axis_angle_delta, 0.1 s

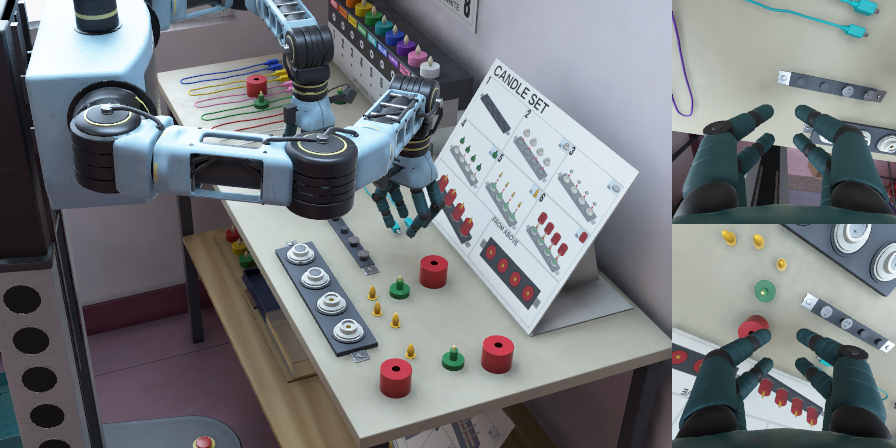R 510 -62 103, 0 0 -100, -67 74 0, 25, tips 19 -21 131, 19 21 131, -19 21 131, -19 -21 131. L 373 118 116, 0 -1 -100, 41 -91 1, 21, tips 19 19 131, 19 -18 131, -19 -19 131, -19 18 131. Base. Camera 207 -1400 1015, 11 82 -56, 99 -14 0

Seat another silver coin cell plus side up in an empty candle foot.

right position: -3.8 5.5 -2.6; rotation: 0.34 0.35 0.87 1.2; gripper: 2.6; thumb: 0.0 0.0 0.0; index: 0.0 0.0 0.0; middle: 0.0 0.0 0.0; ring: 0.0 -0.1 0.0
left position: 1.3 7.2 0.7; rotation: 0.04 0.00 1.00 13.0; gripper: 2.1; thumb: 0.0 0.0 0.1; index: 0.0 0.0 0.0; middle: 0.0 0.0 0.0; ring: 0.0 0.0 0.0
base: 0.0 0.0 0.0
